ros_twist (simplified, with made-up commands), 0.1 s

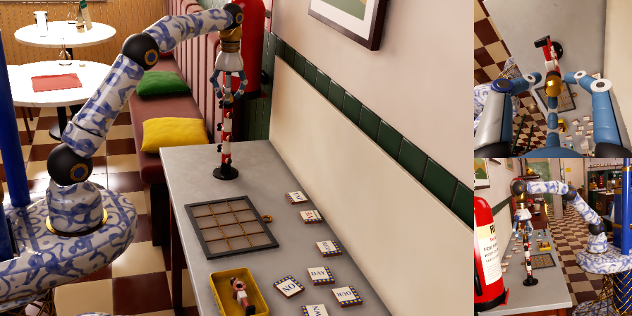R 587 132 282, 0 1 -100, 48 -88 -1, 43, tips 0 -30 147, 25 15 146, -26 15 146. Base. Camera -140 -1165 841, 45 76 -46, 87 -49 4

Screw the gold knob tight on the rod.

twist: {linear: {x: 0.000, y: 0.000, z: 0.000}, angular: {x: 0.00, y: 0.00, z: -0.08}}
gripper: {position: 0.027}
thumb: {thumb_x: 0.000, thumb_y: 0.050, thumb_z: 0.000}
index: {index_x: -0.050, index_y: -0.020, index_z: 0.000}
middle: {middle_x: 0.050, middle_y: -0.030, middle_z: 0.000}
cmd_vel: {linear: {x: 0.000, y: 0.000}, angular: {z: 0.00}}
